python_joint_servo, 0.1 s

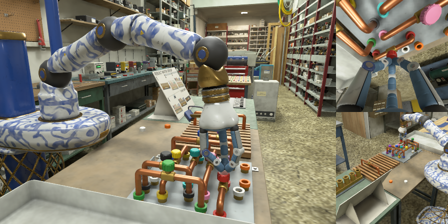R joints 14 62 -10 45 9 63 -51, 707 -209 87, 17 -7 -98, 86 50 11, 2, tips 0 -8 146, 6 4 147, -9 5 146. Torso joints 592. Base. Camera 738 -719 338, -30 92 -24, 95 31 -1
arm.servo_j([0.246, 1.082, -0.167, 0.788, 0.154, 1.097, -0.894])
arm.gripper.move(0.002)
arm.move_thumb(0.000, -0.008, 0.146)
arm.move_index(0.006, 0.004, 0.147)
arm.move_middle(-0.009, 0.005, 0.146)
torso.move(0.592)
base.move(0.000, 0.000, 0.000)

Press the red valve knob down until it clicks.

arm.servo_j([0.247, 1.086, -0.167, 0.782, 0.155, 1.099, -0.894])
arm.gripper.move(0.000)
arm.move_thumb(0.000, -0.005, 0.146)
arm.move_index(0.004, 0.002, 0.147)
arm.move_middle(-0.005, 0.003, 0.146)
